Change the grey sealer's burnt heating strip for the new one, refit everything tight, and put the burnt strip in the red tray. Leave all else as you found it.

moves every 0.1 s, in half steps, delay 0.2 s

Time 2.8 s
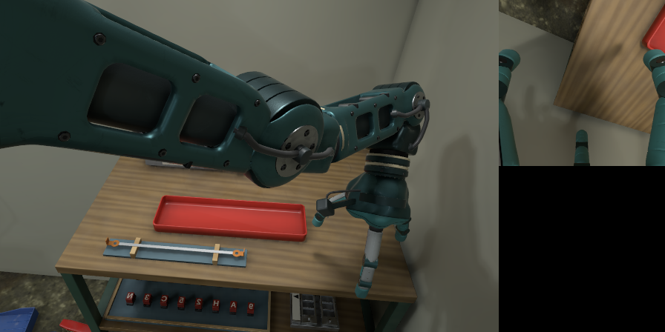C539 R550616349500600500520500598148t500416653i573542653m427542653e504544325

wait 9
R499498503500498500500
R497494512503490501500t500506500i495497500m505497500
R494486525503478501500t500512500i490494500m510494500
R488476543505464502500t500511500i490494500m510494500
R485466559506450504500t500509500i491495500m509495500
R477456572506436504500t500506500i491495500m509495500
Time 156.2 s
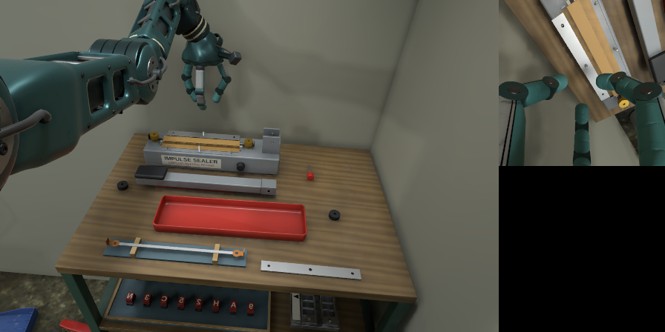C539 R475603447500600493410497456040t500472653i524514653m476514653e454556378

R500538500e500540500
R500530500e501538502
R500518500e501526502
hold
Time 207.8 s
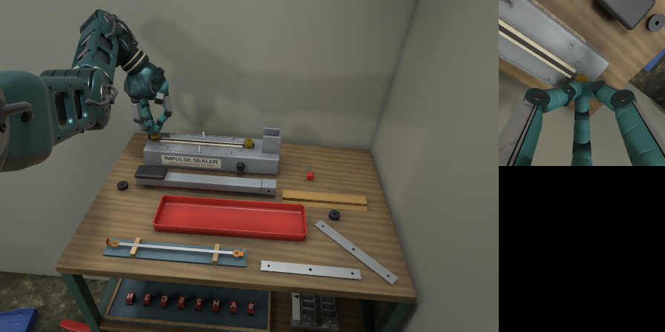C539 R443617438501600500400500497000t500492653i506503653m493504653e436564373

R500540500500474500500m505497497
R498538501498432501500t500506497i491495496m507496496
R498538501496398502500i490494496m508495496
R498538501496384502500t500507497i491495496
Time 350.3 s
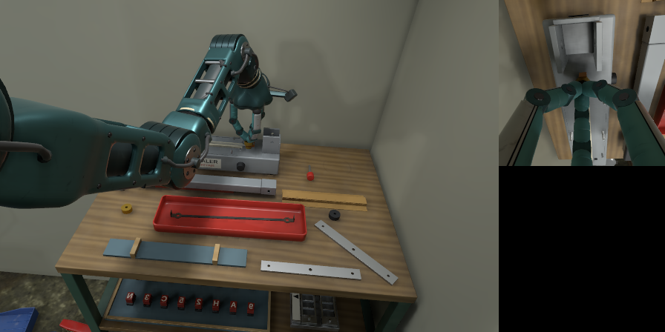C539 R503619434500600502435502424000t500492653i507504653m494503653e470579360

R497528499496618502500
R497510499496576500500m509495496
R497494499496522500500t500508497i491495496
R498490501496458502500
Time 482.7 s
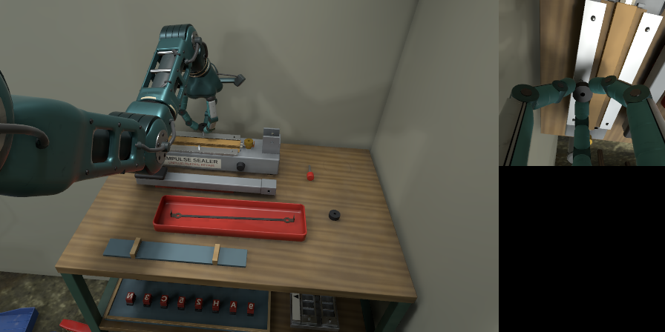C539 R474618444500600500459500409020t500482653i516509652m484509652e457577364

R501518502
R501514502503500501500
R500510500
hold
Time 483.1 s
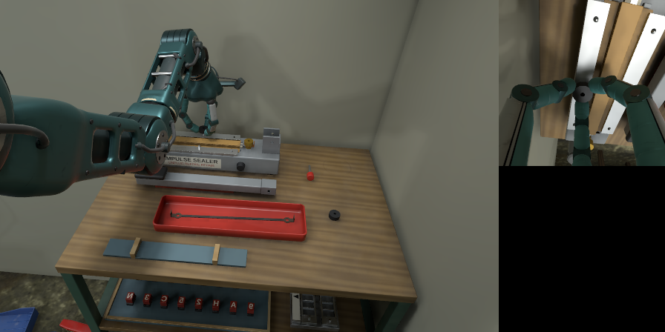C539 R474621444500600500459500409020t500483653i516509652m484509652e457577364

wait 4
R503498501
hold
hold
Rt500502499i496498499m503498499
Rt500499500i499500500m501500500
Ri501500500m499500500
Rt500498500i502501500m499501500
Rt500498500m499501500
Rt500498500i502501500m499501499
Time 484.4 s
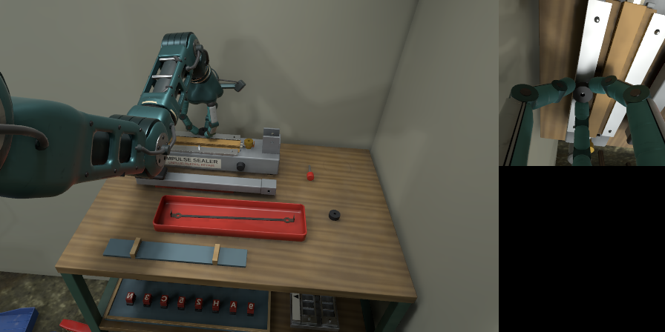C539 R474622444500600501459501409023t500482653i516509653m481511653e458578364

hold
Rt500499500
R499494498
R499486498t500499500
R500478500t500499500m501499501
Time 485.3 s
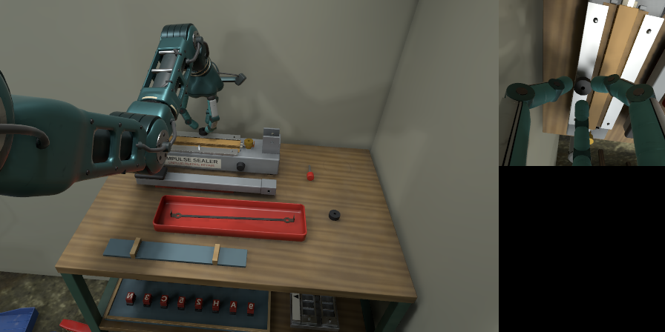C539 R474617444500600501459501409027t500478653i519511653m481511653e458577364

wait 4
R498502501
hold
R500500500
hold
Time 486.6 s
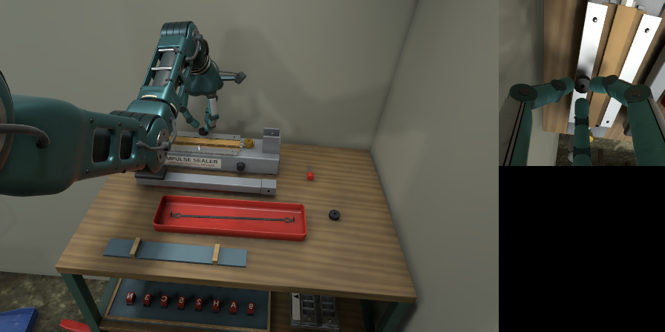C539 R474617444500600501459501409020t500482653i516509653m484509653e458577365

Rt500505500i495497500m506497500
Rt500505500i494497499m506497499
Rt500505500i494497499m506497499
Rt500505500i495497500m505497500
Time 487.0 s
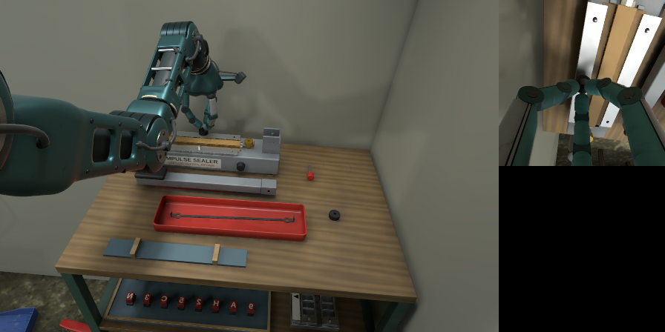C539 R474617444500600501459501409007t500488653i510506653m490506653e458577365

Rt500506500i496498500m504498500
Rt500504498i495497497m505497497
R499500498500496500500t500506497i493496496m508496496
R499504498500494500500m507496496
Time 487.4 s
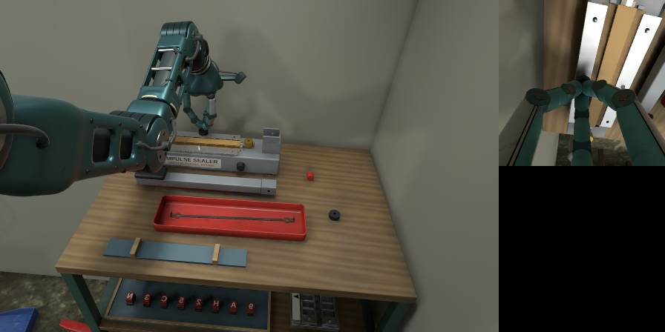C539 R474617444500600501459501409000t500492654i507504654m493504654e458577365

R499522498t500506498i493496497
R498536501500506500500m507496496
R498530501498548501500
R497530499496594502500t500508496i490494495m510494495
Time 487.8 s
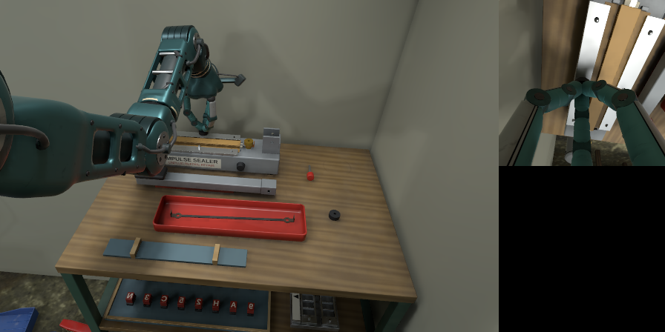C539 R474619444500600501461501408000t500492653i507504653m494504653e458578364

R498530501496620502500
R498526501496616502500
R498508501497576499500
R498490501497522499500
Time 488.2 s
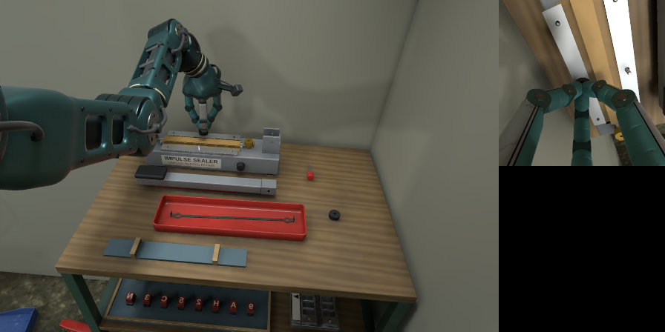C539 R474619444500600502413501450000t500493653i506504653m494503653e454572369

R498488501498458501500
R499490498500408500500t500507497i491495495m509495495
R500496496500382500500
R501500497502384499500i492495495
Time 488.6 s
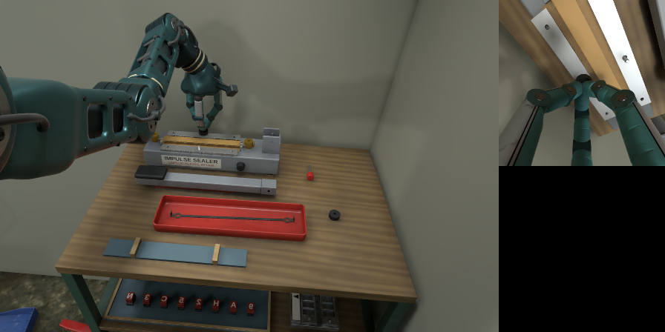C539 R474618444499600500413499450000t500493653i506504654m494504654e453568371

R503518501502426499500m508495495
R502536504500478500500t500507497
R500532500498544501500t500505498i494497497m506497497
R499530498498596501500t500507496i491495495m509495495
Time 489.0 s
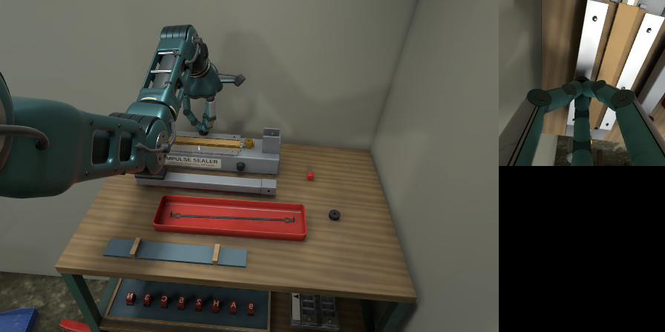C539 R474618444500600501461501408000t500493654i506504653m494503653e457578364

R499530498496620502500
R497526499496618502500t500508496i490494495m510494495
R498508501496576500500
R498490501497524499500
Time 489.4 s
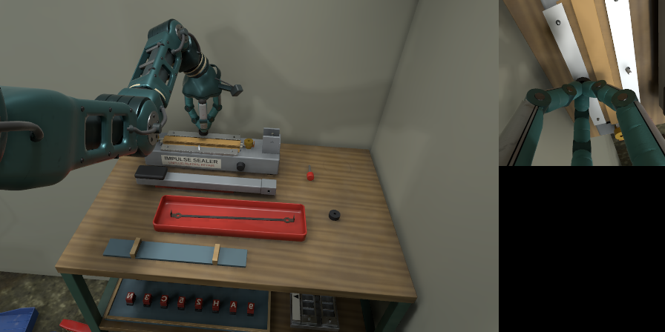C539 R474619444499600502414500450000t500493653i506504653m494503653e454572369

R498488501497458499500
R499490498500408500500t500507497i491495495m509495495
R502494495500384500500i492495495
R505500496502386499500m508495495
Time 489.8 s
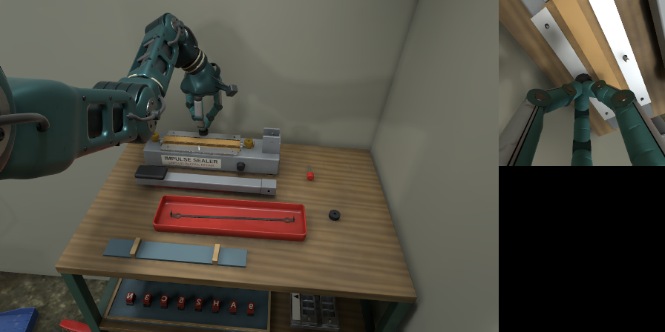C539 R474618445499600500414499450000t500493653i506504654m494504654e453568371

R503520501502426499500t500506497i492496496
R501538502502478499500
R500530500498544501500t500507496
R498530496496596502500t500508496i491495495m509495495
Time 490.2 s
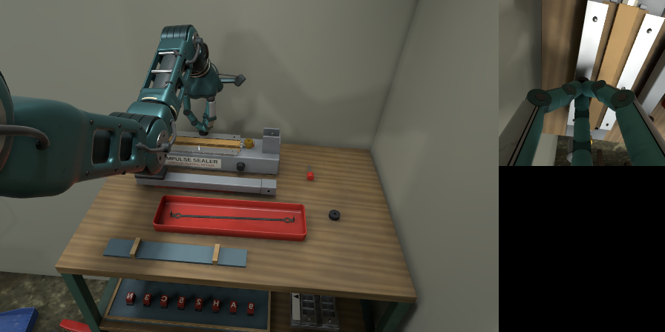C539 R474618444500600501461501408000t500492654i506504654m494504654e458577364

R497530499496620502500i491495495m510494495
R497526499496618502500
R498508501497576499500
R498490501497524499500
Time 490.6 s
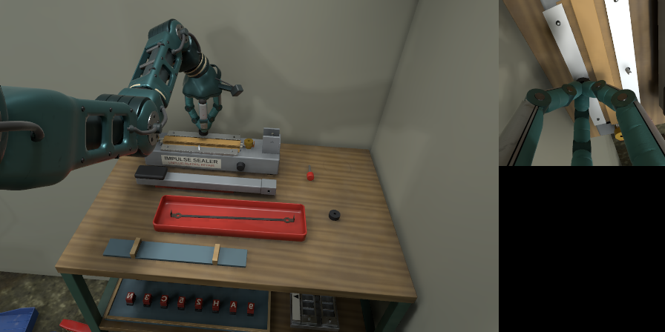C539 R474619444500600502414501450000t500493653i506504653m494503653e454572369

R498488501497458499500
R499490498497408499500m509495494
R502496495499384498500
R503500497502386499500
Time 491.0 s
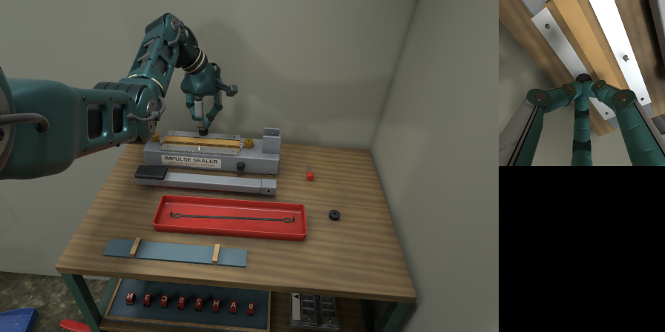C539 R474618445499600500414499449000t500493653i507504653m494504654e453568371

R502520499502426499500m510494494
R501536502500478500500
R500532500498544501500
R499528498498594501500m510494495
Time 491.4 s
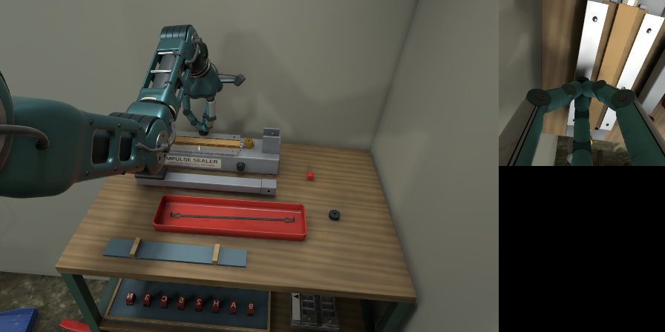C539 R474619444500600501461501408000t500493653i506504653m494504653e457577364

R497528499496620502500
R498526501496618502500
R498508501498578501500
R498490501497524499500
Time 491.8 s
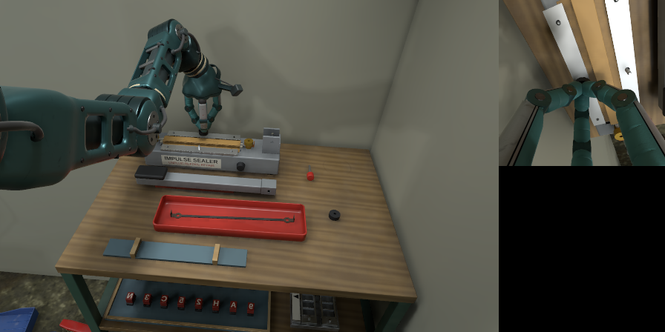C539 R474619444500600501414500449000t500493653i506504653m494503653e454572369

R498488501497460499500
R499490498499408498500m510495494
R501496493500384500500
R503500497502386499500
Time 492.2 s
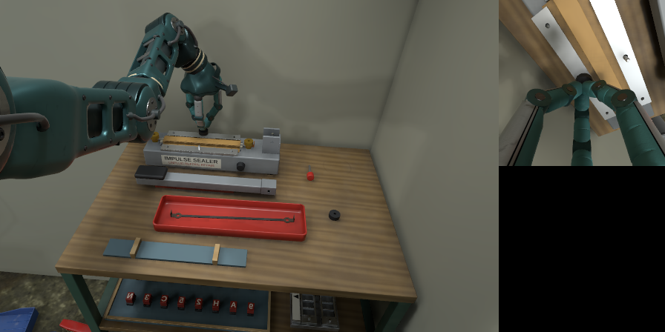C539 R474618445500600500413500450000t500493653i507504653m494504654e453568371

R504520500502426499500
R503538501500478500500
R500532500498544501500
R497528499496596502500
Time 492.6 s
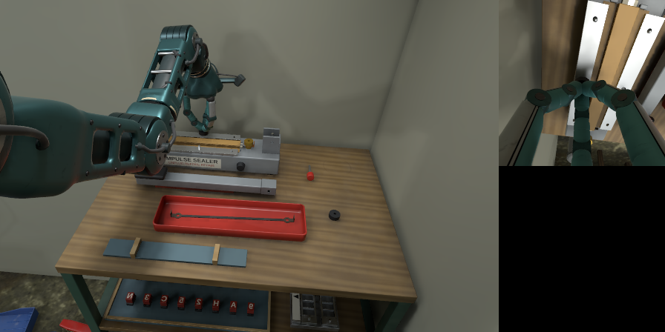C539 R474619444500600501461501408000t500493653i506504653m494503653e457577364

R497528499496620502500
R498526501496618502500
R497508499497578499500
R497490499497524499500
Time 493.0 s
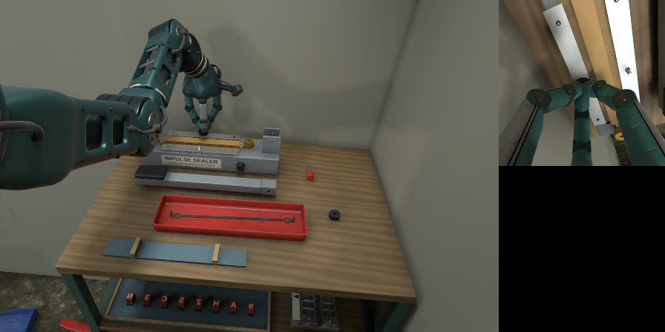C539 R474619444500600502414500450000t500493653i506504653m494503653e454572369

R497488499497458499500
R499490498500408500500
R502496495500382500500
R504498498501386497500
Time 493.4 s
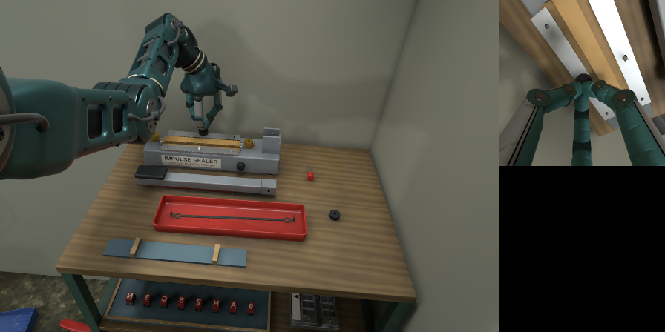C539 R474618444500600500414500450000t500493653i507504653m494504653e453568371

R503520501501426497500
R501538502500478500500
R500532500499544503500
R499528498499596503500
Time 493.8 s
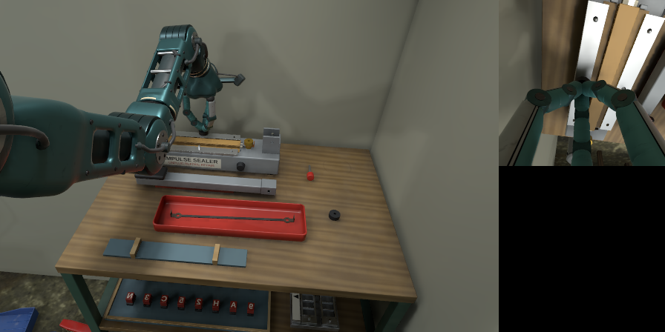C539 R474619444501600501461501408000t500493653i506504653m494503653e457577364

R497528499496620502500
R498526501496618500500
R498508501496578500500
R498490501497524499500
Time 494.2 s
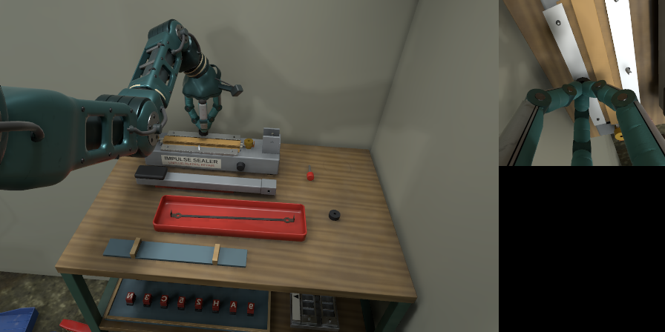C539 R474619444500600502414501449000t500493653i506504653m494503653e454572369

R498488501498458501500
R499490498500408500500
R501494493500382500500
R503496497502384499500
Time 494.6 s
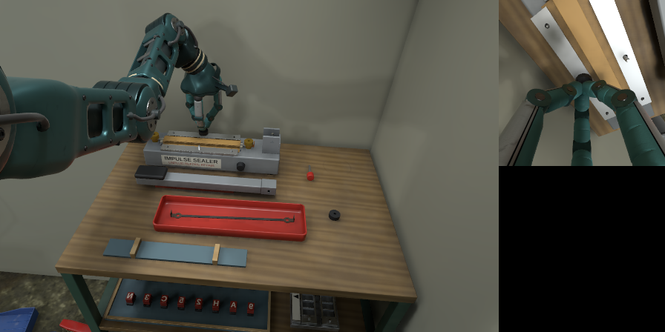C539 R474618445499600500413499450000t500493653i507504653m494504653e453568371

R503500501502426499500
R502502504
R501502502500496500500
Rt500506497i493496496m507496496
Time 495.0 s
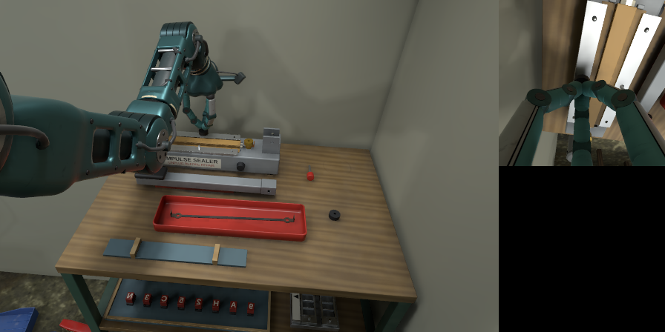C539 R474617444500600500462500408000t500493653i507504653m494504653e458577365

R499502498
R499520498t500505497
R500536500500510500500
R499532498498550501500i494496496m506496496
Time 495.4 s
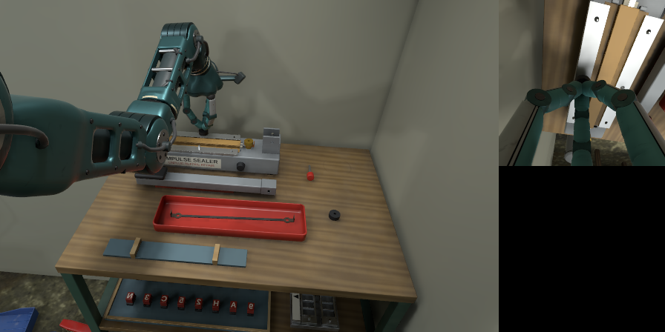C539 R474617444500600501462501408000t500493653i507504653m494504653e458577365

R499528498496594502500t500507496i491495495m509495495
R497528499496620502500
R498524501496618500500t500508497
R498506501497576499500i491495496m510494496
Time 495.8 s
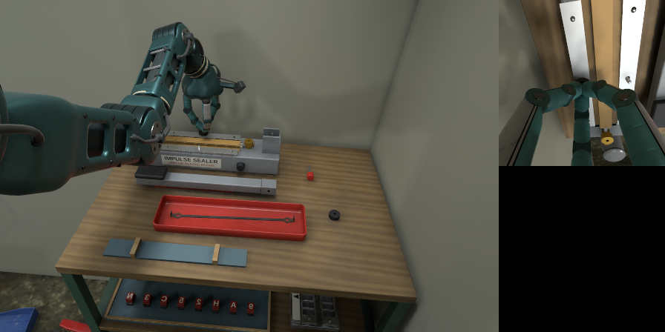C539 R474619444499600501426500433000t500493653i506504652m494504653e456575367

R498490501497522499500
R497488499498458501500i490494495
R499490498500408500500i490494495m509495494
R502494495500382500500t500507497i492495496m508495495
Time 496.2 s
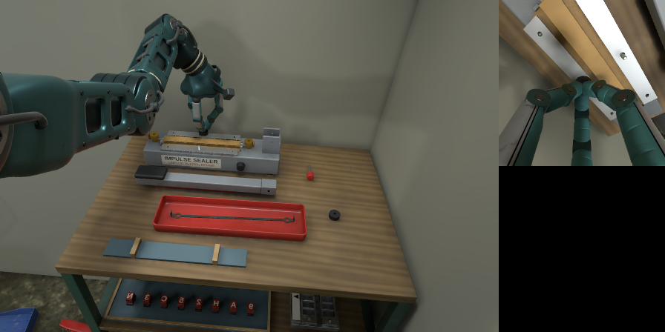C539 R474618444500600500406500466000t500493653i507504653m494504654e453565373

R504498498502384499500
R503520501502426499500i492495495
R501538502502480499500
R500532500498544501500t500506497
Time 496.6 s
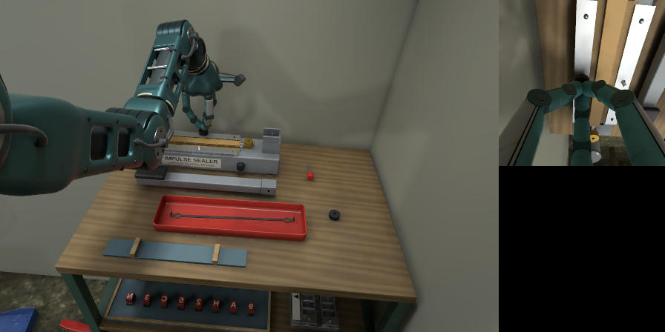C539 R474617444500600500456500410000t500493654i507504654m494504654e457576366

R498530496496594502500t500507496i491495495m509495495
R499530498496620502500
R497526499496618502500t500508496i490494495m510494495
R497508499497576499500
